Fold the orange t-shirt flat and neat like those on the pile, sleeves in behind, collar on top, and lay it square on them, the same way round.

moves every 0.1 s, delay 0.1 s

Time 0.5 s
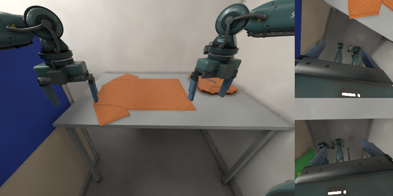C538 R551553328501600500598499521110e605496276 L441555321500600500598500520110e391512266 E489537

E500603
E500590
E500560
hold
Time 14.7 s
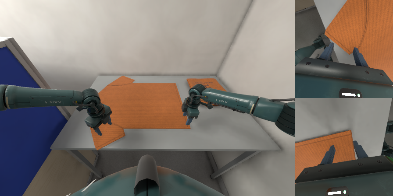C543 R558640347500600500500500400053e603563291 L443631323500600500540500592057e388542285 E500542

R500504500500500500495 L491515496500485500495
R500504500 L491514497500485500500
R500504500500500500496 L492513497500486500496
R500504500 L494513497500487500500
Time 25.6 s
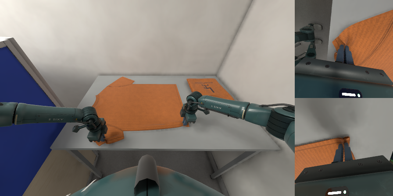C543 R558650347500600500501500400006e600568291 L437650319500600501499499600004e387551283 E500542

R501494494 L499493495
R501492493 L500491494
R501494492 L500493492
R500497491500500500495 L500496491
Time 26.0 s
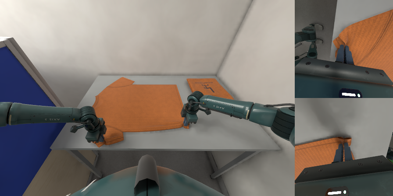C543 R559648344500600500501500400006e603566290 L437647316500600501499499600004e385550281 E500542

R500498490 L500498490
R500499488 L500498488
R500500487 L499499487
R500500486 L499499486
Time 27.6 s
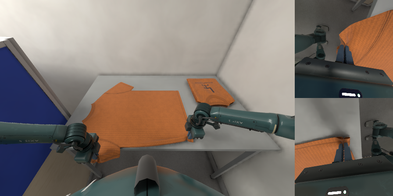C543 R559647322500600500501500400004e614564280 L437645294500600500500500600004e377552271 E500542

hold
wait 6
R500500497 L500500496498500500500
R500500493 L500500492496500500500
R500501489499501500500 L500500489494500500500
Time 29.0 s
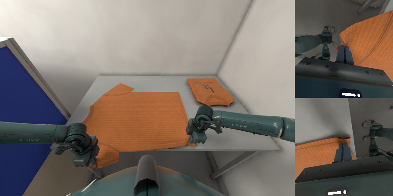C543 R559647315500600497500497400004e617564277 L437645287500599486499514599004e378552271 E500542

R500500480497500500500 L500501481489500500500
R500500481e504497496 L500501482489500500500
R500500482498500500500 L499500482489500500500
R500500484498500500500 L499500484490500500500e504500505
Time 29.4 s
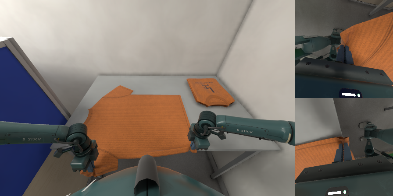C543 R559647306500600494500494400004e619563274 L437645279500595470499530595004e378553272 E500542

R500500485498500500500 L500500486491500500500
R500501488498500500500 L500500489493500500500
R500500491 L500499491495500500500
R500497495498500500500 L500493495
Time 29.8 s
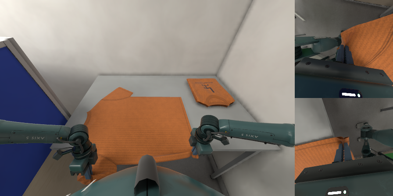C543 R559647300500600492501492400004e620563273 L437645274500591459500541591004e379553273 E500542

R500495499497500500500 L500487499
R500493501497500500500 L500483503
R500492502497500500500 L500481504501500500500
R500491503497500500500 L500479506
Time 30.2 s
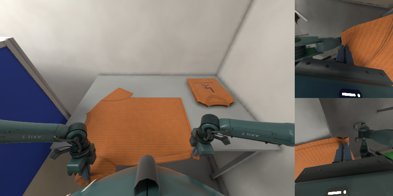C543 R559644300500599488501488401004e620562273 L437640274500591459499541591004e377550271 E500542

R500491504496500500500 L500478508
R500491505496500500500 L500478511501500500500
R500491505496500500500 L501477515
R500490507495500500500 L501477518
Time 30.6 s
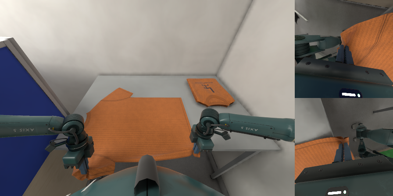C543 R559641302500598482501482402004e619561275 L437630278500592461500539592004e376546269 E500542

R500490508495500500500 L500477521501500501500
R500491509495500500500 L500478524
R500492510495500500500 L500480527501500500500e505488508
R500492512495500500500 L501482531502500500500
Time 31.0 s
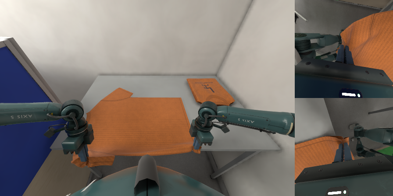C543 R559637305500597475501475403004e617560279 L437620287500592462499538592004e378542272 E500542

R500494513495500500500 L501484533502500500500
R500495513494500499500 L500487536
R500495514494500500500 L500489538502500500500
R500497515495500500500 L500492540
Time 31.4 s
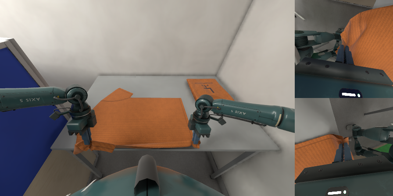C543 R559635310500595468501468405004e613561282 L437615300500593463499537593004e381540277 E500542

R500498515495500500500 L500496541502500500500
R500500515495500500500 L500500540502500500500e518499519
R500501515495500500500 L500503540e520498519
R501502514494500500500 L500506540502501500500
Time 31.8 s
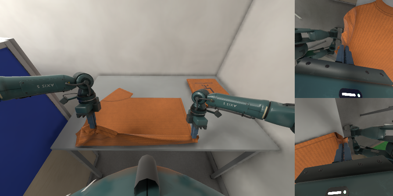C543 R559634317500592460501460408004e607562288 L437613320500594466499534594004e390539287 E500542

R500503513495500500500 L501508536502501500500
R500502508497500500500 L500506522502500500500
R500501502 L500503507
hold
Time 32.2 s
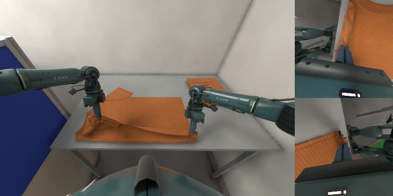C543 R559634322500589454501454411004e603562291 L437614332500595468500532595004e395540291 E500542

hold
hold
hold
hold
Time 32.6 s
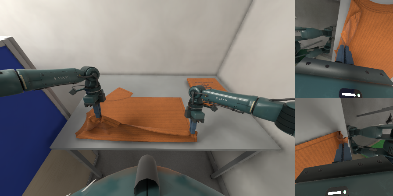C543 R559634322500589454501454411004e603562291 L437614332500595468500532595004e395540291 E500542

hold
hold
hold
hold
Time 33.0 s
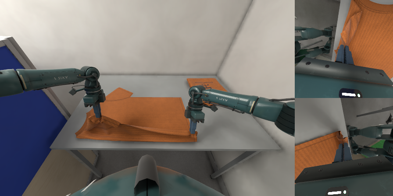C543 R559634322500589454501454411004e603562291 L437614332500595468500532595004e395540291 E500542

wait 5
R500503505497500500500 L500507514
R500505510495500500500 L500514528501500500500
R500507511495500500500 L500518532502500500500
R500507510495500499500 L500519529
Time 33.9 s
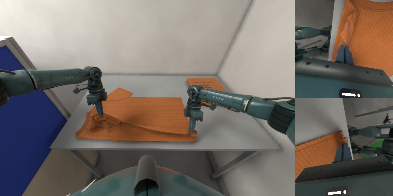C543 R559635325500586449500449414004e598564294 L437619341500595469500531595004e402544296 E500542

R500508508495500499500 L500521524502500500500
R500508508495500500500 L500522521502500500500
R500508506496500500500 L500523518502500500500
R500508505496500500500 L500522514502500501500
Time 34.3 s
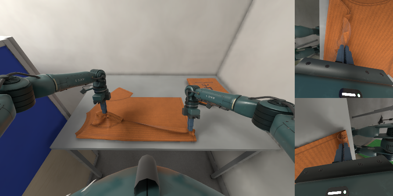C543 R559639328500582443500443418004e591567297 L437629351500596471499529596004e411551300 E500542

R500509503496500500500 L500522511
R500508502496500500500 L500521509502500500500
R500507502497499500500 L500520506
R500506501497499500500 L500519504
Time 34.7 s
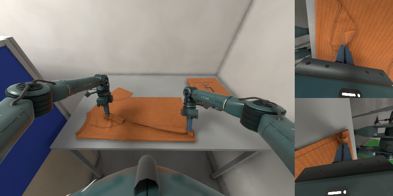C543 R559642330500579439501439421004e584569299 L437638355500596473499527596004e418557302 E500542

R500506500497500500500 L500517503501500500500
R500506500497500500500 L500515502
L500508501
hold
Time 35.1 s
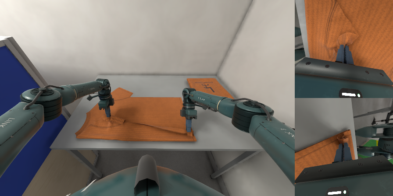C543 R558644330500576436501436424004e580571300 L437644356500597474499526597004e422562302 E500542

L500500500
hold
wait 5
L500499500
L500496498499500500500
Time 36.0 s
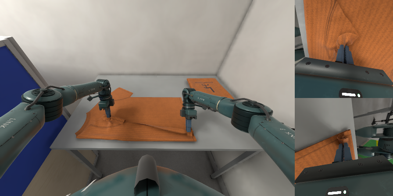C543 R559644330500577436501436423004e580571300 L437644356500597474499526597004e422562302 E500542

R501499499 L499493496498500500500
R501498499 L499490495497500500500
R500497499 L499489494496500500500
R500498498 L500489493495500500500
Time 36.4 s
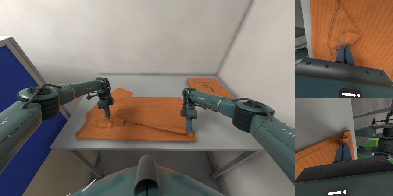C543 R559644329500577436501436423004e581571300 L436640354500595470499530595004e420559302 E500542

R500498498 L500490492494500500500
R500499498 L500493490494501500500
R501499497 L499497489494501500500
R501499497 L499500487494500500500
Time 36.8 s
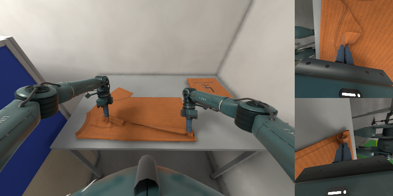C543 R559643328501577436501436423004e583570300 L436637350500593462500538593004e420559302 E500542

R500500497 L500502486493499500500
R500501498 L499503486493500500500
R500501498 L499504488494500500500
R500501497 L500505491495500500500
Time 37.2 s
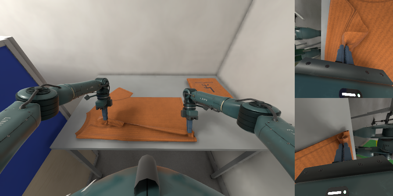C543 R559643327500577436501436423004e584570299 L436638344500589453500547589004e420560302 E500542

R501502497 L500506495496500500500
R501502498 L500507499
R500502499 L500509501
R500502499 L500510501
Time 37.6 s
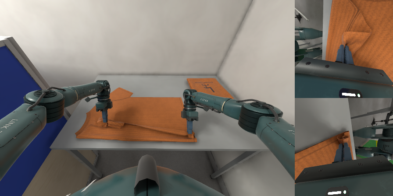C543 R559644327500577436501436423004e585571299 L436641343500587450500550587004e423563302 E500542

R500502498 L500509501
L500505501
L500502500
hold
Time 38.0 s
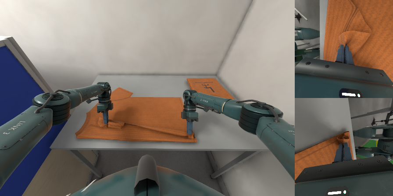C543 R559645326500577436501436423004e585571298 L436644343500587450500550587004e426566302 E500542

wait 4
R500498500 L500494498
R500496499501500500500 L500487497
R500494498502501500500 L500482495501500500500
R500493497503501500500 L500480493
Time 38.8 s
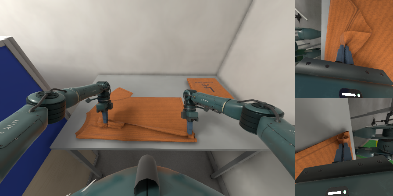C543 R559643326500577437501437423004e587570298 L436640342500587451500549587004e420561302 E500542

R499493497503500500500 L500478491501500500500e476479495
R499493496503500500500 L500477489e478478495
R500493495503500500500 L500478487501500500500
R500493495503500500500 L500480484
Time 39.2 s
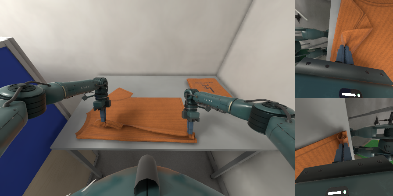C543 R559641325500580440500440420004e591568297 L436633339500588452500548588004e412555300 E500542

R499493495503500500500 L500481481
R499493493503500500500 L500482478500500499500
R500492492503500500500 L500482473
R499492491503500500500 L500483470500500500500
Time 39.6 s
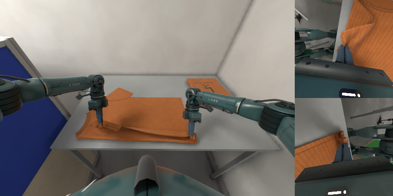C543 R559638321500583445500445417004e598565293 L436623329500589454500546589004e398547293 E500542

R499494490503500500500 L500485467
R499495489503500500500 L500488466500500500500
R500496489503500500500 L500492467
R500498490503500500500 L500496469501500500500
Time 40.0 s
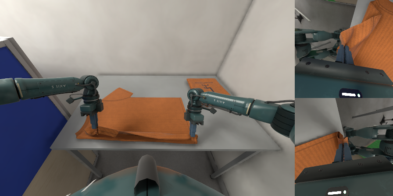C543 R558635318500586448500448414004e602564291 L436618316500589455500545589004e391544287 E500542

R500500490502500500500 L500501470
R499500490502500500500e508495495 L500505471
R500501491503500500500 L500508473500500500500e488501487
R500502491503500500500 L499510474501500500500e490500489
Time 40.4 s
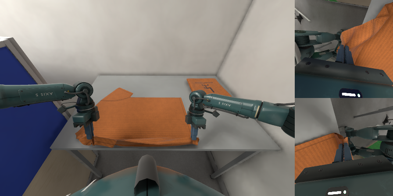C543 R558635313500588452500452412004e607563288 L436617303500590456500544590004e384543280 E500542

R500503491502500500500 L499513476
R500503492502500500500 L500514477
R500503493502500500500 L500515480500500500500
R500503494502500500500 L500514482501500500500
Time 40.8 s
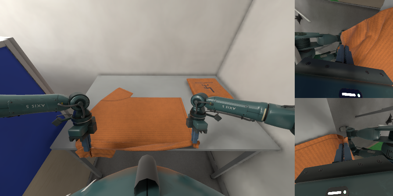C543 R558636310500589455500455411004e609562286 L436623292500590457500543590004e380544276 E500542

R500503495 L500513484
R501503495501500500500 L500511488
L500507494
hold
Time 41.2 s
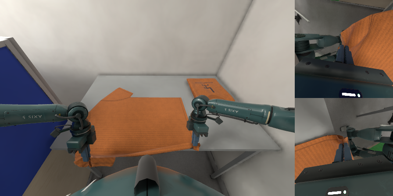C543 R558637307500590457500457410004e611562284 L436628286500591457500543591004e379547273 E500542

L499500500
hold
hold
L500500500501500500500
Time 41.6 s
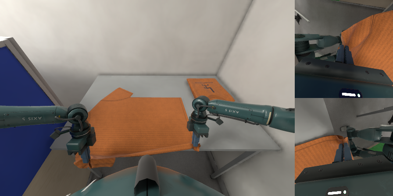C543 R558637307500590457500457410004e611562284 L436629285500590457500543590004e378547273 E500542

hold
hold
hold
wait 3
R500500501 L500499505499500500500
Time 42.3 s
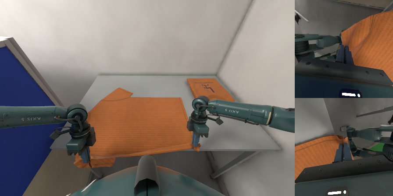C543 R558637307500590457500457410004e611562284 L436629285500591458500542591004e378547273 E500542

R500499503499500500500 L500498510
R500499505498500500500 L500497513499500500500
R500499506497500500500 L501497515499500500500
R500499506496500500500 L501498517498500500500
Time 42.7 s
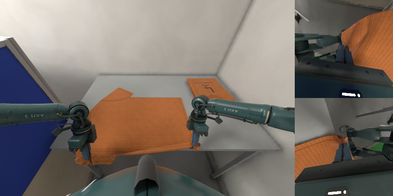C543 R558637308500589455500455411004e610563285 L436628289500590457500543590004e380547276 E500542

R499499507496500500500 L500498519
R500500507496500500500 L500498521498500500500
R500500507496500500500 L500499522e511498513
R500500508496500500500 L500500523498500500500
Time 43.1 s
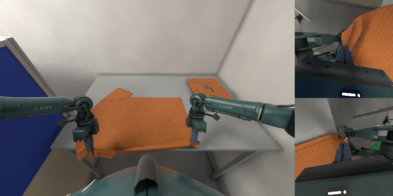C543 R558637311500586450501450414004e606563288 L436627298500589454500546589004e384547281 E500542

R500500508496500500500 L500500525498500500500
R501501508495500500500 L501501525497500500500
R500501508495500500500 L500501525497500500500
R501501507495500500500 L500502526497500500500
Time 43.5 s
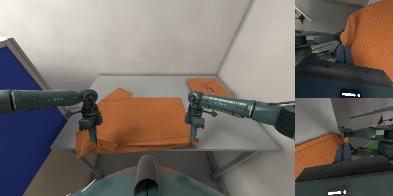C543 R558637315500583444500444417004e601565292 L436628309500587451500549587004e391548287 E500542

R501501507495500500500 L500503526498500500500
R501502507495500500500 L500504524498500500500
R501503507496500500500 L500504524
R500503508496500500500 L500505523499500500500
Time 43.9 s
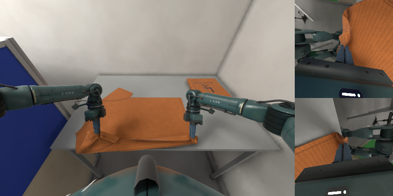C543 R559638318500579438500438421004e597566294 L436629319500585448500552585004e396550292 E500542

R500503508495500500500 L501506522
R501504507496500500500 L500507520
R501504507496500499500 L500508518
R500505507497500499500 L500508517
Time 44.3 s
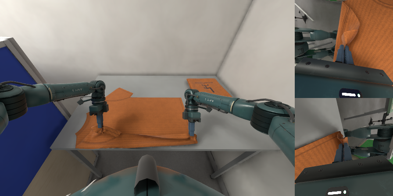C543 R559639321500574433500433426004e589569297 L436632329500585447500553585004e406555297 E500542

R500505506497499500500 L500507515
R501505504 L500506512
R501504503498500500500 L500505510
R500502502 L500503506
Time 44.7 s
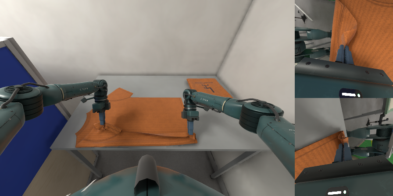C543 R559641323500572430501430428004e585570299 L436634335500585447500553585004e412557300 E500542

hold
hold
hold
hold
hold
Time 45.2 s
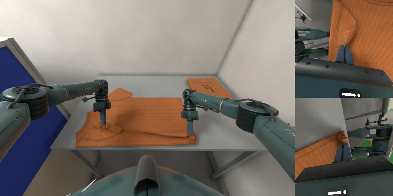C543 R559642324500571430500430429004e583571299 L436635336500585447500553585004e414558300 E500542

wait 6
L500501502
R500501501 L500502505
R500502502 L500503507501500500500
R500503502 L500504509502500500500
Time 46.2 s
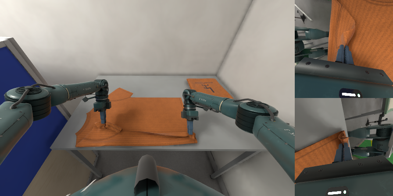C543 R559642324500571430500430429004e582571300 L436636338500585448499552585004e416559301 E500542

L500505510503500500500
R500502502 L500505510
R500503502 L501506511502501500500
R500503502 L500507511503500500500
